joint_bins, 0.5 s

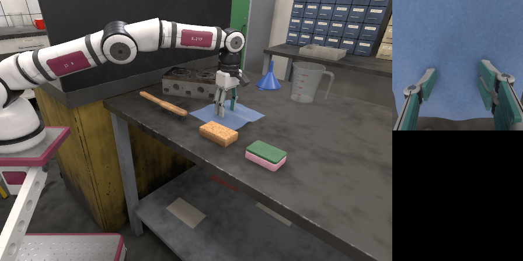R joints 85 67 19 31 -17 83 -115, 441 -717 882, 1 0 -100, -63 78 0, 60. Torso joints 316. Camera -402 -585 1281, 86 -2 -50, -2 -100 1

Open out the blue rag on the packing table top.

128 128 128 131 128 124 128 127 128
